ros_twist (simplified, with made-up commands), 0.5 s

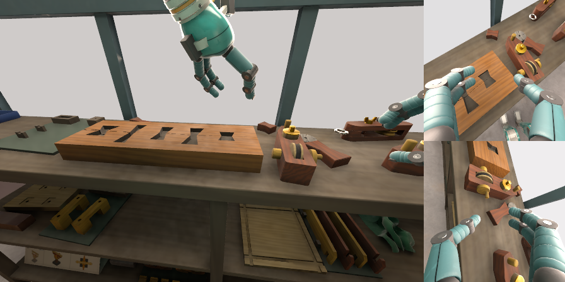R 544 -88 111, 26 75 -61, 76 23 60, 49, tips 0 -34 145, 12 33 146, -12 33 146. L 484 196 170, 60 -14 -79, -21 -98 1, 68, tips 0 43 145, 12 -42 147, -12 -42 147. Base. Head 33 28. Camera 184 50 224, 74 48 -47, 54 -84 0

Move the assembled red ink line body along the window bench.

finished: true
